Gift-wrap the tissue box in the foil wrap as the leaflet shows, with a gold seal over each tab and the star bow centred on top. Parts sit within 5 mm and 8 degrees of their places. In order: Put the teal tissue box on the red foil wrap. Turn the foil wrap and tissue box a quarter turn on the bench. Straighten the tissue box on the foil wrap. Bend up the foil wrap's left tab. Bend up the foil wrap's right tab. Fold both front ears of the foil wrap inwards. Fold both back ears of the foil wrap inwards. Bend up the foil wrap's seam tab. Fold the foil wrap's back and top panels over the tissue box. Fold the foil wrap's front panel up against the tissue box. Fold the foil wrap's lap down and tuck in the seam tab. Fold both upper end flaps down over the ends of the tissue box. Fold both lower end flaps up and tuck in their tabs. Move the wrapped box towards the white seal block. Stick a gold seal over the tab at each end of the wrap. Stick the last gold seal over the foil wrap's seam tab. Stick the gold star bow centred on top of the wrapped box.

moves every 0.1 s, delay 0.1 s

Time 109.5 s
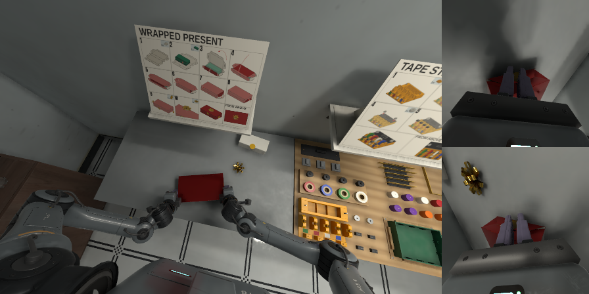C568 R502719275494585552512553416013e581643210 L433719270499585553500447585013e367621248

R504505501501490502500 L495506502501510500500
R502506500500493501500 L498505500500507500500
R497503499 L504503499e502500504
R494501498500500500500 L505501499
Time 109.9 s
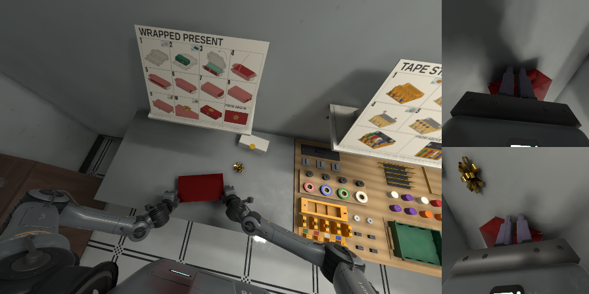C568 R502720275488585552520553418013e584642208 L432720270505585553508447584013e365618248

R494501499 L506500500
hold
R495499498 L505500500500501499500
R502499499 L498500499
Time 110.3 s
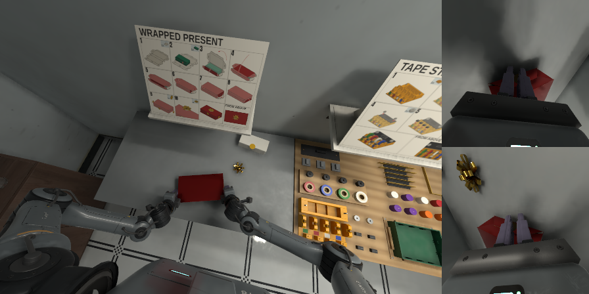C568 R502721275489585552519553418013e583642209 L433721270504585553508447584013e366619249

R509498500 L491499499
R510499501 L490500499
L495500500
hold
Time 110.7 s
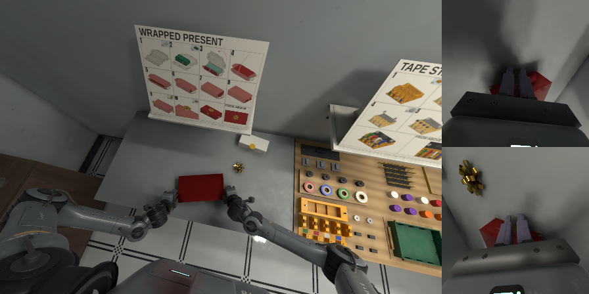C568 R504721275488585552520553418013e585641208 L430721270505585553509447584013e364617248

hold
R503487506502502500513 L498497511500507500487
R506473513504504500500 L496494524500515500500
R509462524507507500500e509491514 L494490538500523500500
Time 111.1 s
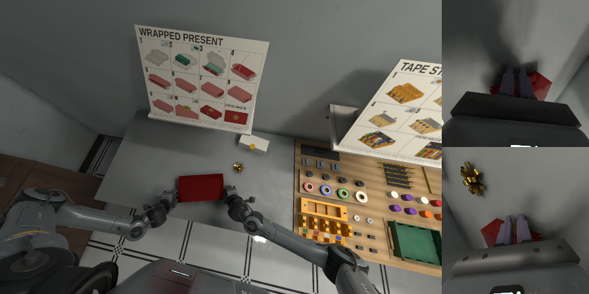C568 R505718276488584553519554418013e586641208 L430720271507585553512447584013e363615249

R514458533510510499500 L494489541499528501500
R520463542513513498500 L496489535499530501500
R524472548516516498500 L501491527499531500500
R527478552518518499500 L504493519498531500500
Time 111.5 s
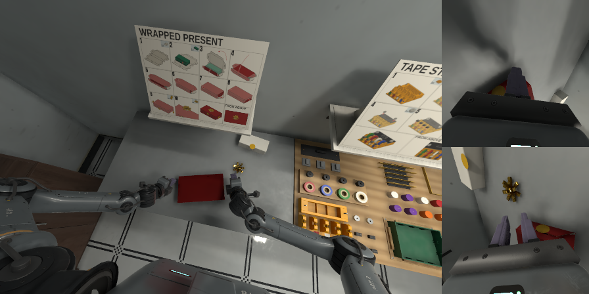C568 R511702290498575566508566425026e589636216 L428716287526585546544447573000e356601253

R529479555519519499500 L507494514499530501500
R529479555519520498500 L508494511499530501500
R527481552518519498500 L508494510499531501500e505492514
R522484541515515499500 L506494511499531501500e508494517
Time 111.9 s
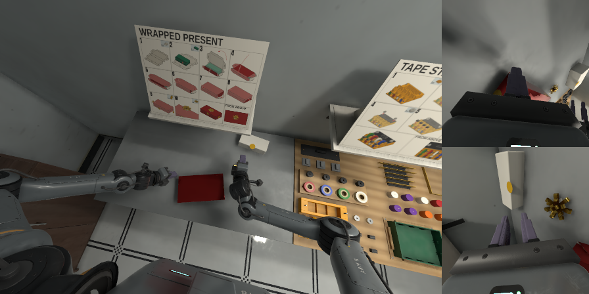C568 R524692313520555581491584446026e580635230 L431713294543586528573449546000e355595257

R516489528511510499500 L506495511499529500500e509497517
R509495513505506499500 L506497507499523500500
L504498504499516500500
L501499502500508500500
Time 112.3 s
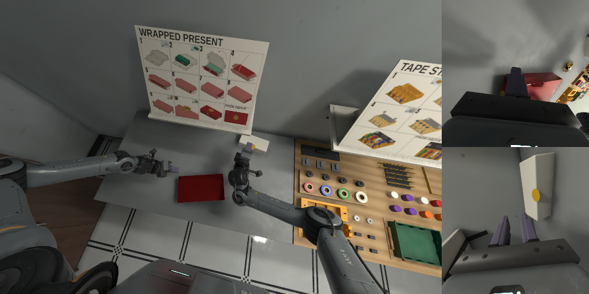C568 R531687326535541584484591462026e572635236 L433711299550586507586450512000e359593264

hold
hold
hold
R500507501501500499500
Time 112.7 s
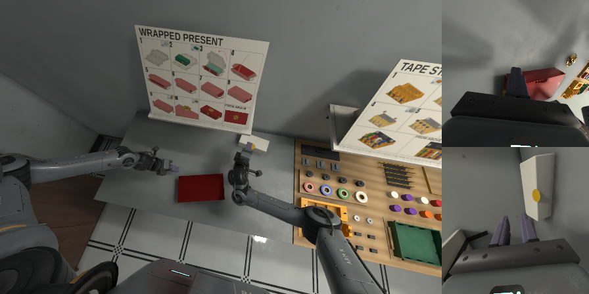C568 R531687326535541584484591462026e571635236 L433711299550586503586450505000e360593265

R500515502503500499500
R500522502504499499500
R501527503505500498500
R502528503505500498500
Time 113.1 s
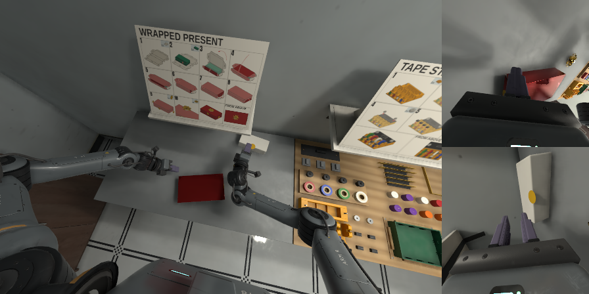C568 R531693327535537586486593466026e568637234 L433711299550586504586450506000e360593265

R501526505505500498500
R505521511504500498500
R507516517503500499500
R507510517
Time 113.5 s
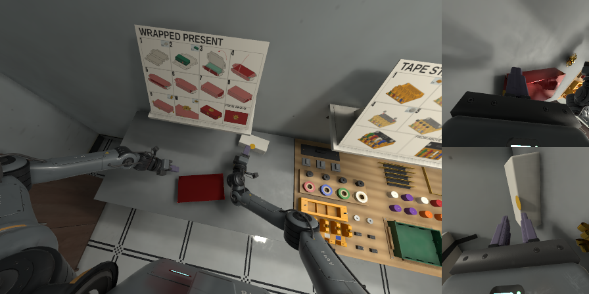C568 R532704330537529588489596473026e557641232 L433711299550586504586450506000e360593265

R505505513
R503502506500499499500
hold
R500500500500500500500
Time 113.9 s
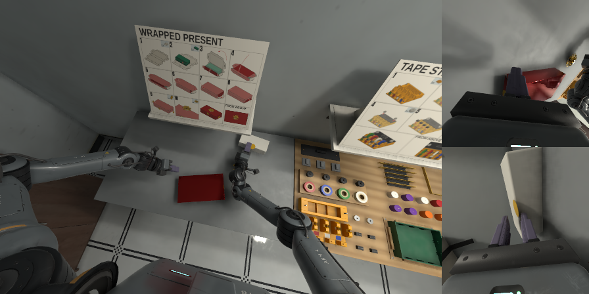C568 R535707336537527589490596475026e552640234 L433711299550586504586450506000e360593265

R500500500500500501474
hold
R500500500
hold
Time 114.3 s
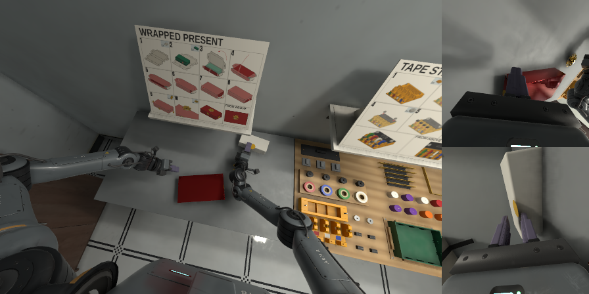C568 R535707336536528589489596475026e553640234 L433711299550586504586450506000e360593265

hold
hold
hold
hold
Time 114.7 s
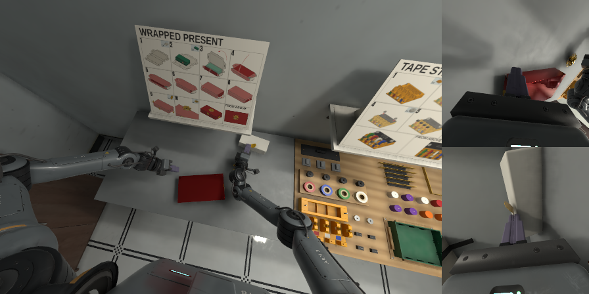C568 R534707336536528589489596475000e552640234 L433711299550586504586450506000e360593265

hold
hold
R500497500499500500500e505497504
R499493498498500500500e513496504
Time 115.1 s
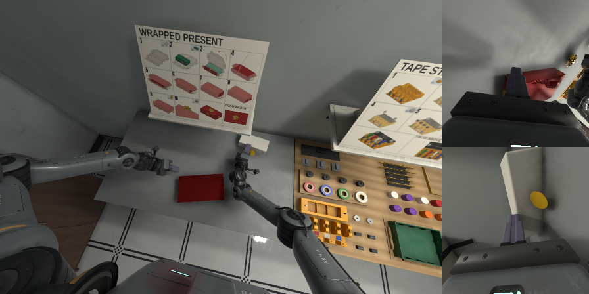C568 R535707336536528589489596475000e552640234 L433711299550586504586450506000e360593265

R497485491495500502500
R492478482493499502500
R483475474493493499500
R473477468493484495500
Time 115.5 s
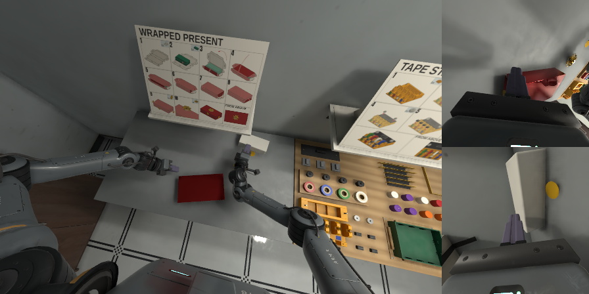C568 R533701331535534587487594468000e563638234 L433711299550586504586449506000e360593265

R467482468495476490500
R465488470498470487500e531484503
R462491472499467486500e529481507
R461491471499466485500
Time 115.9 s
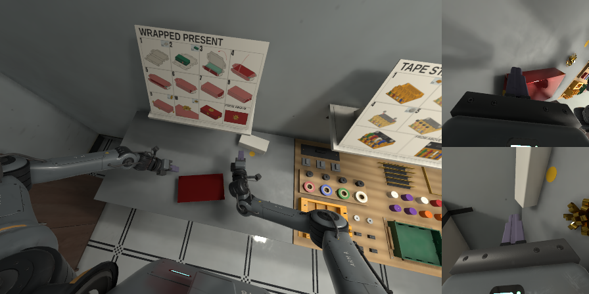C568 R519693318510538592512591461000e578633234 L433711299550586504586449506000e360593265

R461492470499466485500
R462493469499466485500
R462493468499466486500e518472516
R462493467498466486500e514471518
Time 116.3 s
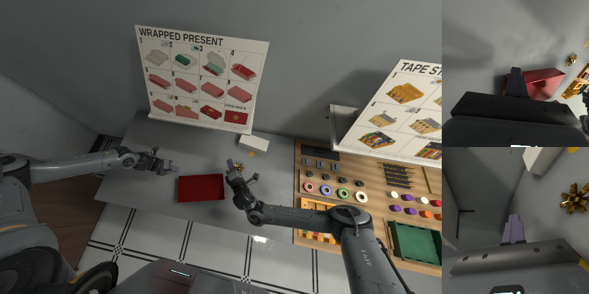C568 R503689305473542587549583474000e589624237 L433711299550586504586449506000e360593265

R464496465498466485500e513477511
R467500462498466485500e509479511 L502500500
R472508456497466485500e503480514 L510502499
R477516452496466485500e500487511 L520503501
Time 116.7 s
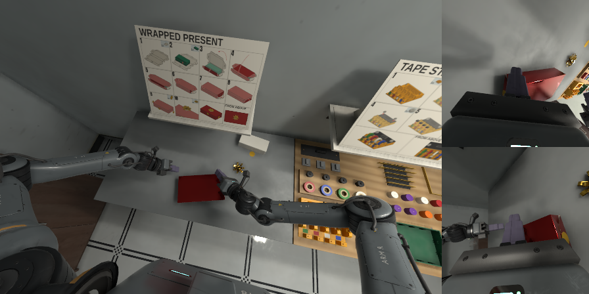C568 R487687289445553565572570504000e594614243 L434711299550586504586450506000e360593265

R481522448496467485500 L531505500
R484525445495467484500 L539507499
R486526445495467484500e479497517 L541507500
R487526447495467484500e472502517 L541507501500500501500
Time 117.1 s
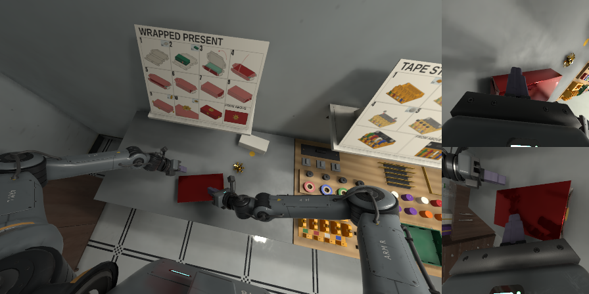C568 R478694267435570531576553538000e591608250 L446713299550586503586449506000e366598270

R489530452496470486500e464503519 L541508499
R491533464497476488500 L540508499
R495532482498486492500 L529507498
R498528498499495497500e489519492 L516506495
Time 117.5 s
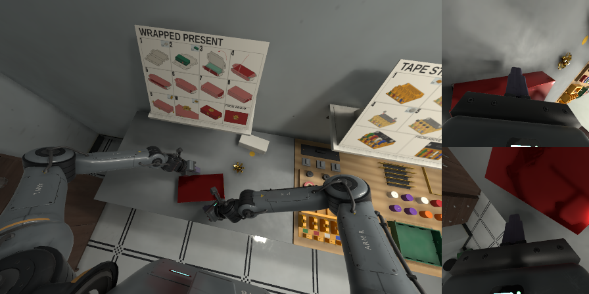C568 R473708247445583500563541566000e577610257 L464716299550587503587450506000e377606276

R500517503e500516489 L506504497
R501506501499500500500e501506495
hold
hold
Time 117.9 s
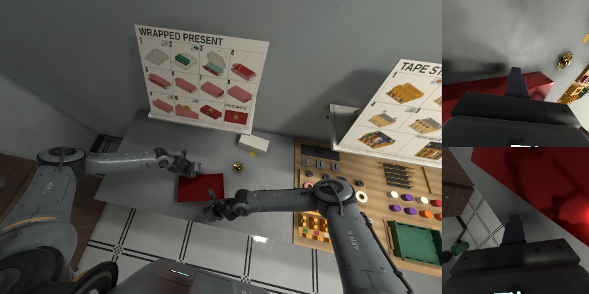C568 R473715246447585496561541568000e574616254 L469718298550587503587450506000e380608277

R510492499499504498540 L500494497
R521483498498508496540 L499486494
R531478500497511495540 L499479493
R537478502497514494540 L498476491
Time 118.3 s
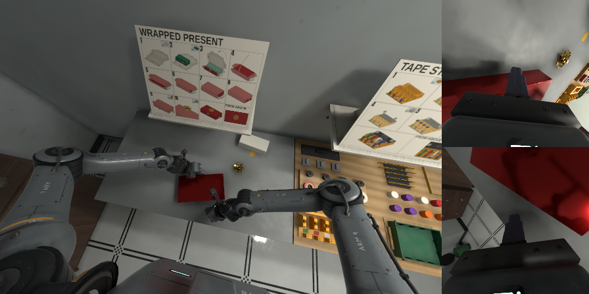C568 R477712246450586498566540564000e578613254 L468715297550587503587450506000e378607277

R540486508496516493535 L497477487
R539496513496516492500 L497482484
R538502517496516492500 L496489479e490492495
R538504519495516493500 L495496476
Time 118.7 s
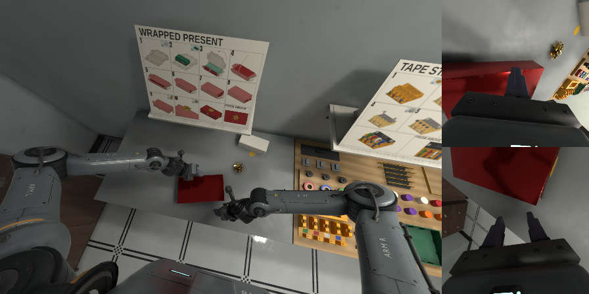C568 R494706249459591504582535545048e591607251 L467706291550587504587450506000e372602274

R539505519495516493500 L496499479
R539505519496516492500e511489498 L498500484
R536505522496517492500 L499500493
R532505528496517492500
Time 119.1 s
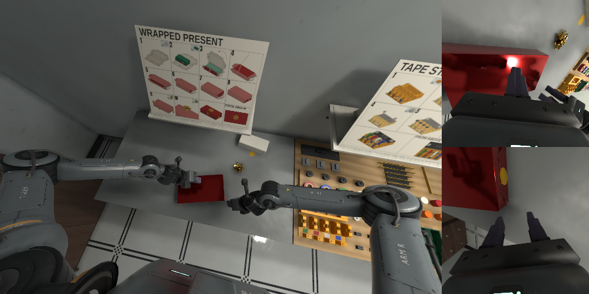C568 R511707257471595506594528520048e597602248 L466704282550587504587450506000e369601272

R526507534496516492500
R522508540496516492500
R518508544496516492500
R516508546496516492500
